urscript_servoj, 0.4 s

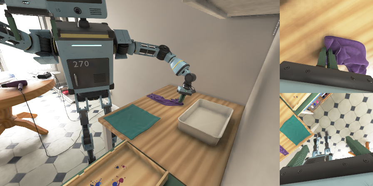R joints 131 38 -75 100 118 -115 71, 391 -184 492, 0 0 -100, 0 -100 0, 110. L joints 65 82 -84 65 111 -67 -43, 310 652 18, -8 -21 -97, -29 -93 22, 5. Torso joints 485. Base. Camera 1036 -36 510, -83 37 -41, 39 92 2
servoj([2.2918, 0.6597, -1.3102, 1.7459, 2.0616, -2.0062, 1.2449]) # right
rq_move(0) # right
servoj([1.1364, 1.4293, -1.4578, 1.1328, 1.9347, -1.1635, -0.7450]) # left
rq_move(242) # left
set_torso([0.485])
set_base([0.000, 0.000, 0.0000])

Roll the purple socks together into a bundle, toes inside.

servoj([2.2926, 0.6610, -1.3096, 1.7467, 2.0620, -2.0066, 1.2447]) # right
servoj([1.1545, 1.6011, -1.4424, 1.5242, 1.6529, -1.0360, -0.4335]) # left
rq_move(255) # left
set_base([0.000, 0.000, 0.0001])
